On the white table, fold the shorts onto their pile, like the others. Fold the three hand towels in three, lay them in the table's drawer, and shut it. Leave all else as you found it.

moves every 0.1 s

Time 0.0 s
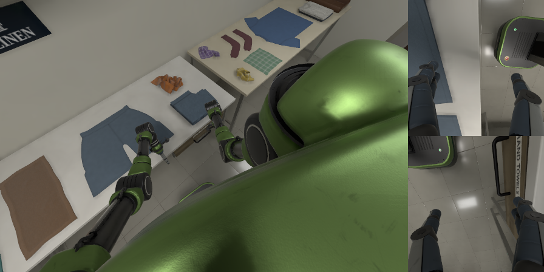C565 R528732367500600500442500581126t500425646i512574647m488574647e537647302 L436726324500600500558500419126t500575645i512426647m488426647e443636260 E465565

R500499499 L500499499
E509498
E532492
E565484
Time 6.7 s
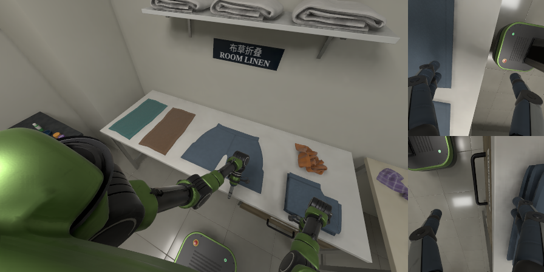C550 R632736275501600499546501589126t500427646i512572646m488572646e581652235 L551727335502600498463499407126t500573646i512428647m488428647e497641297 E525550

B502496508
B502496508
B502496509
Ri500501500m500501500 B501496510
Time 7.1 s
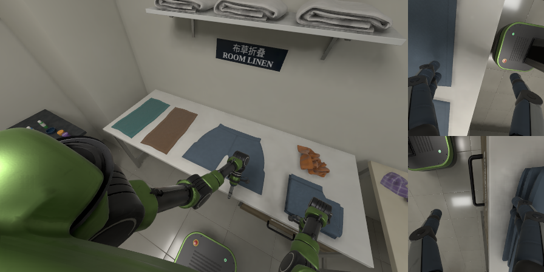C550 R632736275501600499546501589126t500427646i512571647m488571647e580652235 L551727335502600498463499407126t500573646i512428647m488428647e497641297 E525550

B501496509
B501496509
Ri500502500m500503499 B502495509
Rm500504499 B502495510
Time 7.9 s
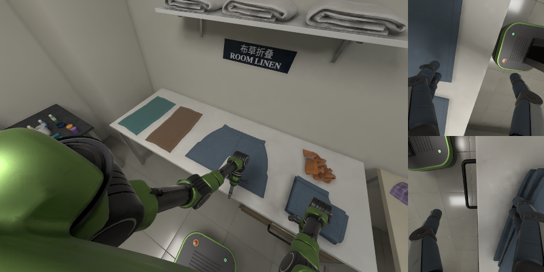C550 R632736275501600499546501589126t500427646i512573647m488570648e580652235 L551727335502600498463499407126t500573646i512428647m488428647e497641297 E525550

B501496509
Rm500506497 B501496508
B502496508
B501496508
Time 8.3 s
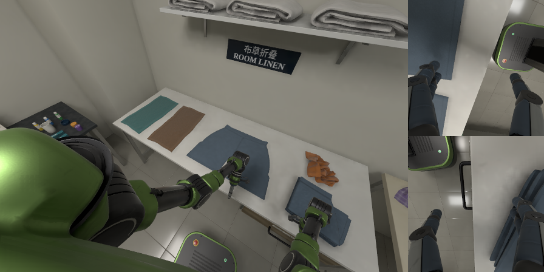C550 R632736275501600499546501589126t500427646i512572647m488571647e581652235 L551727335502600498463499407126t500573646i512428647m488428647e497641297 E525550

Rm500506498 B501496508
Rm500506498 B501497508
B502497507
B501497506
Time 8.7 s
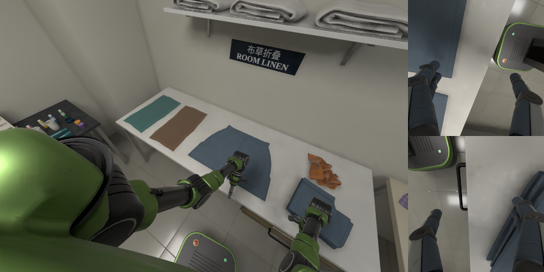C550 R632736275501600499546501589126t500427646i512572647m488573646e580652235 L551727335502600498463499407126t500573646i512428647m488428647e497641297 E525550

B501497506
B501498506
B501498505
B501498504
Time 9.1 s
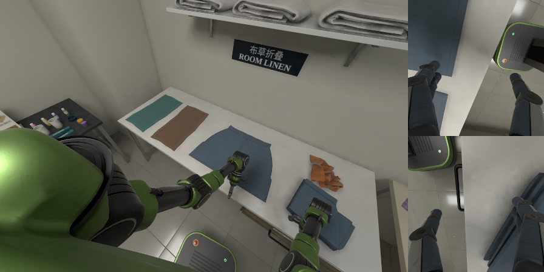C550 R632736275501600499546501589126t500427646i512572647m488573646e580652235 L551727335502600498463499407126t500573646i512428647m488428647e497641297 E525550

Rm500504499 B501498504
B501498503
Rm500503499 B500499503
hold
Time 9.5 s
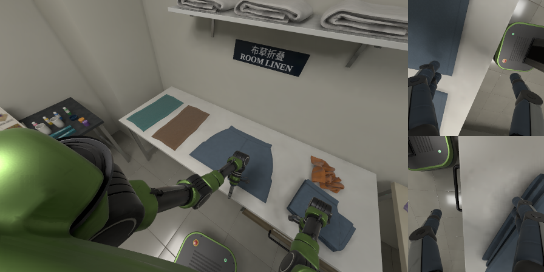C550 R632736275501600499546501589126t500427646i512572647m488573647e580652235 L551727335502600498463499407126t500573646i512428647m488428647e497641297 E525550

B500499501
hold
Rm500502499 B500499501
Rm500501499 B500499503
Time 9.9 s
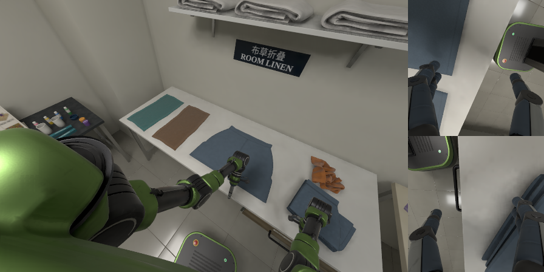C550 R632736275501600499546501589126t500427646i512572647m488574646e581652235 L551727335502600498463499407126t500573646i512428647m488428647e497641297 E525550

B501498505
B502497508
B502495510
L499499500 B502494513
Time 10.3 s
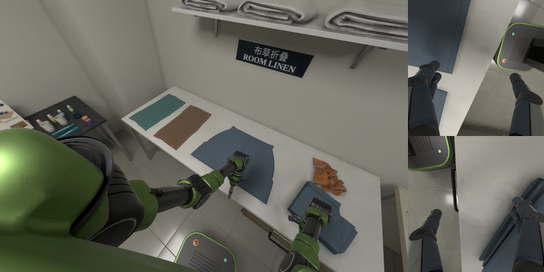C550 R632736275501600499546501589126t500427646i512572647m488571647e581652235 L551727335502600498463499407126t500573646i512428647m488428647e497641297 E525550

B502493515
B503493516
B503492517
Rm500504499 B503492517
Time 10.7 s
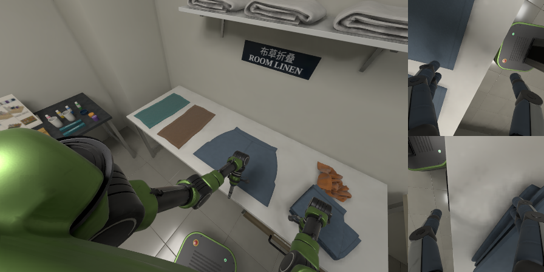C550 R632736276501600499546501589126t500427646i512572647m488571647e580652235 L551727335502600498463499407126t500573646i512428647m488428647e497642297 E525550

B503492517
B503492517
B503492516
B502493515
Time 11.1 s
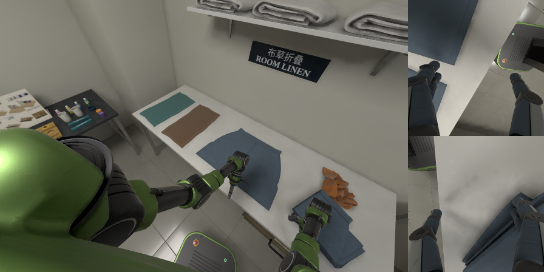C550 R632736275501600499546501589126t500427646i512572647m488572647e580652235 L551727335502600498463499407126t500573646i512428647m488428647e497642297 E525550

B502494513
Rm500504498 B502495511
B502496508
B501497506
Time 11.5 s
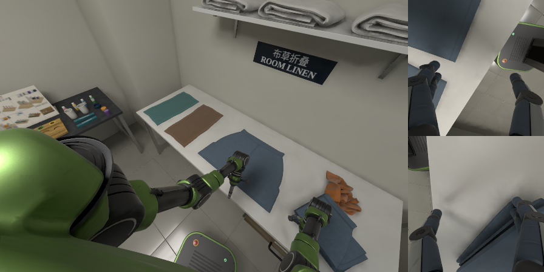C550 R632736275501600499546501589126t500427646i512572647m488572647e580652235 L551727335502600498463499407126t500573646i512428647m488428647e497642297 E525550

hold
B500499502
B500499502
B501498505
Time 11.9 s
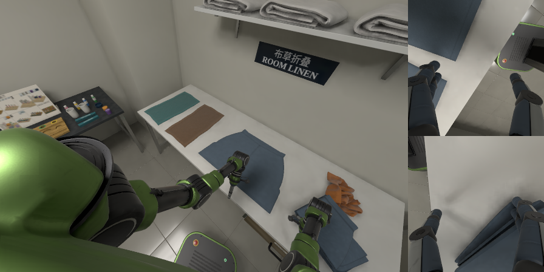C550 R632736275501600499546501589126t500427646i512572647m488572646e580652235 L551727335502600498463499407126t500573646i512428647m488428647e497642297 E525550

B502496508
B502495511
B502494513
B502494514
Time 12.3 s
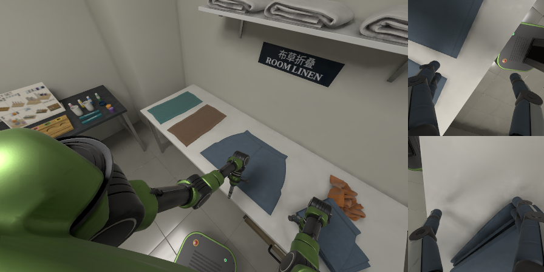C550 R632736275501600499546501589126t500427646i512572647m488572646e581652235 L551727335502600498463499407126t500573646i512428647m488428647e497641297 E525550

B503493515
B503492517
Rm500503499 B503491518
B503492518
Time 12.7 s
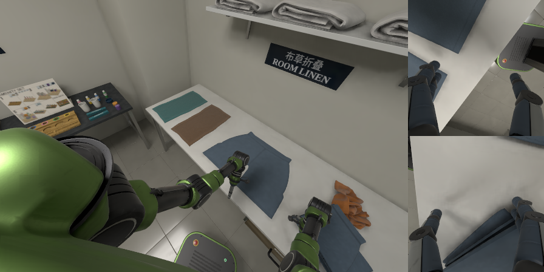C550 R632736275501600499546501589126t500427646i512572647m488572646e581652235 L551727335502600498463499407126t500573646i512428647m488428647e497642297 E525550

B503492517
B503492516
B503493515
Rm500502500 B502494514
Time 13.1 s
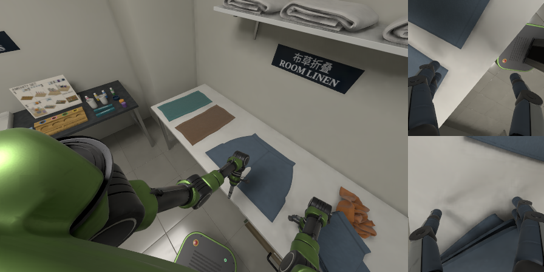C550 R632736276501600499546501589126t500427646i512572647m488574646e580652235 L551727335502600498463499407126t500573646i512428647m488428647e497642297 E525550

Rm500499501 B502495512
Rm500497501 B501495509
B501497507
B501498504
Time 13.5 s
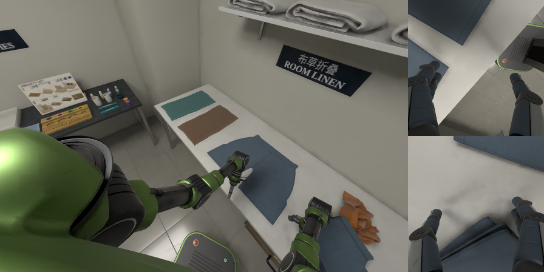C550 R632736275501600499546501589126t500427646i512572647m488572647e580652235 L551727335502600498463499407126t500573646i512428647m488428647e497642296 E525550

B501499503
B501496508
B503491520
B506484535
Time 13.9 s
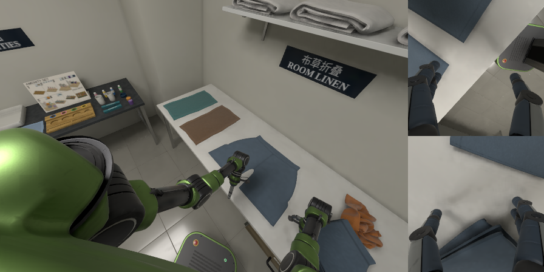C550 R633736275501600499546501589126t500427646i512572647m488572647e581652235 L551727335502600498463499407126t500573646i512428647m488428647e498641297 E525550

B509477548
B512472558
B514469567
B515466574
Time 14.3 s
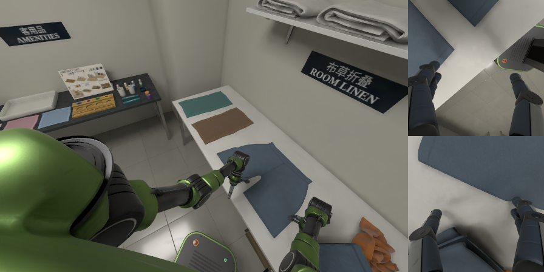C550 R632736276501600499546501589126t500427646i512572647m488572647e581652236 L551727335502600498463499407126t500573646i512428647m488428647e497641297 E525550

B515465578
B515464578
B515465576
B514467572
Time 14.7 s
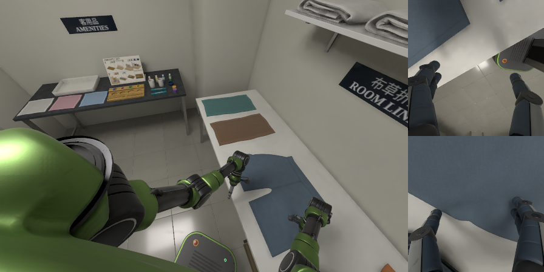C550 R632736276501600499546501589126t500427646i512572647m488572647e581652235 L551727335502600498463499407126t500573646i512428647m488428647e497642297 E525550

B513471565
B511475556
B508480544
B506486531
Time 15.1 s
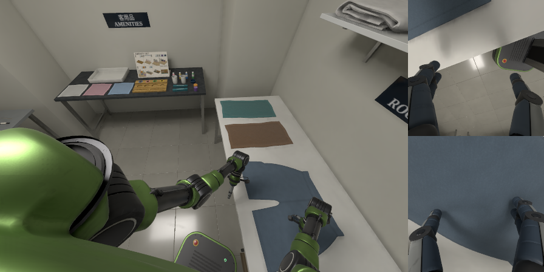C550 R632736275500600499546501589126t500427646i512572647m488572647e579652235 L550727335502600498463499407126t500573646i512428647m488428647e496642296 E525550

B503492517
hold
hold
hold
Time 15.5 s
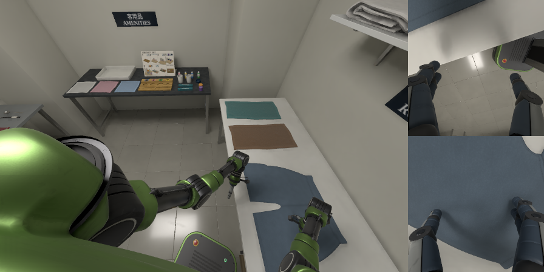C550 R632736275501600499546501589126t500427646i512572647m488572647e580652235 L550727335502600498463499407126t500573646i512428647m488428647e496642296 E525550

hold
hold
E498500
E484500
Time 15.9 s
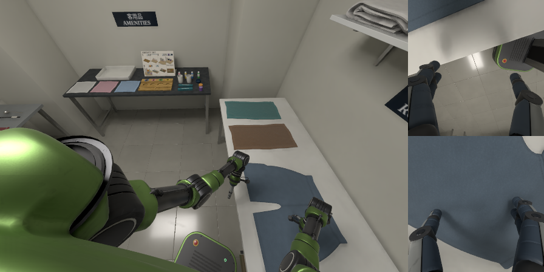C550 R632736276501600499546501589126t500427646i512572647m488572647e580652235 L550727335502600498463499407126t500573646i512428647m488428647e497641297 E525550

E457500
E422500
E390500
E366500
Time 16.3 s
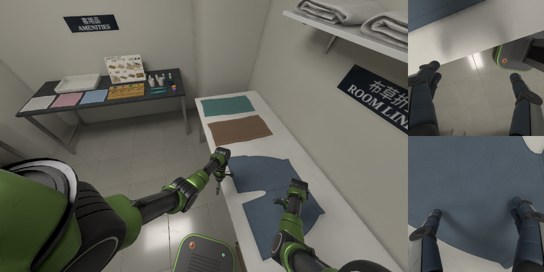C550 R616736306501600499522501598126t500427646i512572647m488572647e576652254 L522727343502600499488499401126t500573646i512428647m488428647e480642292 E510550

E356500
E359500
E376500
E405500
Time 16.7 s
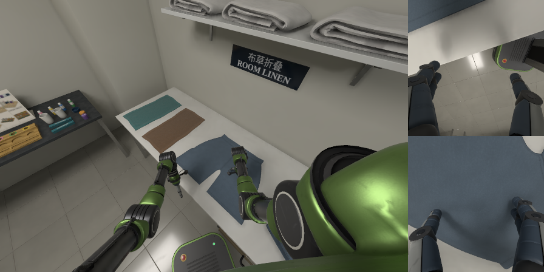C550 R555736354501600500464501593126t500427646i512572647m488572647e550652289 L456727333503600500545499411126t500573646i512428647m488428647e449641267 E477550

E442500
hold
hold
hold
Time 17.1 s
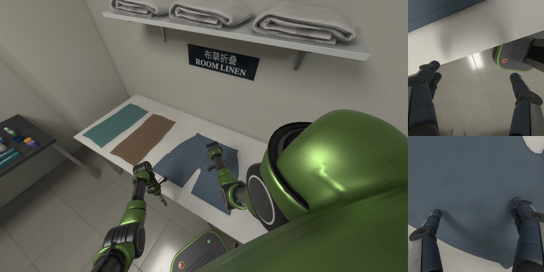C550 R529736361501600500447501585126t500427646i512572647m488572647e538652296 L436727321503600500561499421126t500573646i512428647m488428647e442642255 E465550

hold
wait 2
R497497503501498501500t500504500i500496500m500496500 L498497501501498501500t500497500i500504500m500504500
R494495508502496503500t500512500i500488500m500488500 L496494505501496503500t500489500i500512500m500512500
R490491517502492505500m500488500 L492490511502492505500t500489500i500512500m500512500
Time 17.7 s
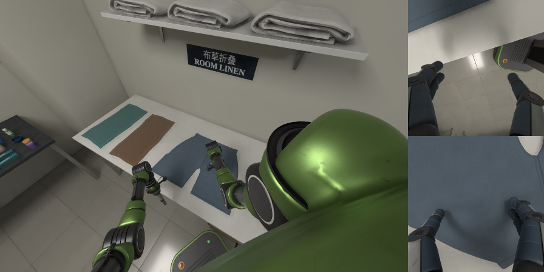C550 R528735363500600501444499583112t500435646i512563647m488564647e537652297 L435726322501600501564500423112t500566646i512437647m488437647e442642255 E465550

R486487524503488507500t500511499i500490499m500489499 L489485516502489507500t500490500i500511500m500511500
R482483531503485508500t500511500i500490500m500489500 L486481521502486508500t500490500i500511500m500511500
R479480535504482510500t500511500i500489500m500488500 L485478524503484509500t500490500i500512500m500512500
R477477538504480510500t500512500i500488500m500488500 L484475525503482509500t500490500i500511500m500511500
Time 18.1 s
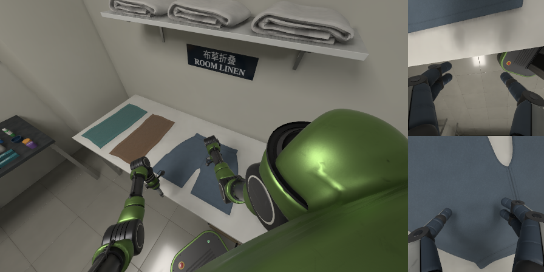C550 R522730373490599503432491573085t500448646i512551647m488550647e536650302 L431721328492600503574508433086t500553646i512450647m488450647e442640257 E465550

R477475537505479510500t500511500i500489500m500488500 L484473525503482509500t500490499i500512500m500512500
R478474537505479509500t500511500i500488500m500488500 L485472524503481508500t500490499i500512500m500512500
R478473535505479508500t500503500i500498500m500498500 L485472522504481508500t500489500i500505500m500505500
R479472534505479508500t500513498i500490499m500490499 L486471521504480507500t500495500i500505500m500505500
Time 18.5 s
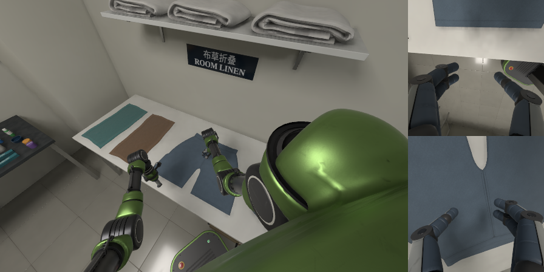C550 R515723385480598505419480555065t500458646i512541647m488539647e534647309 L426712336482598503585517450062t500541646i512461647m488461647e441638260 E465550

R479470533504478507500t500505500i500495500m500496500 L487471521504480507500t500495500
R480469532504478507500t500502500i500498500m500498500 L488470520504480506500i500503500m500503500
R481469531504477506500t500499500i500499500m500501500 L489470520503480506500t500487498i500510499m500510499
R482468531505478505500 L490469519503480505500t500497500i500503500m500503500
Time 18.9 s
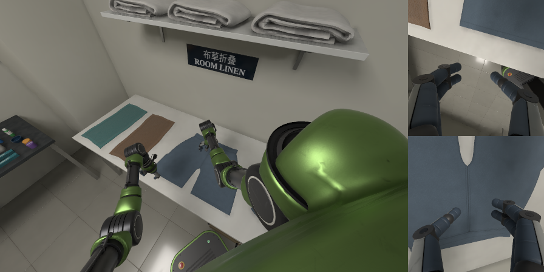C550 R508713395471596502410472533056t500463645i512536647m488536646e531643315 L422703343475597502592524470048t500533645i512468646m488468646e440636262 E465550

R482467530505477504500i500499500 L490469518503480504500t500501500i500499500m500499500
R483467528505477504500 L491469517504480503500
R484466527505477503500 L492468516504480503500
R485466526505478502500 L493469515504480502500
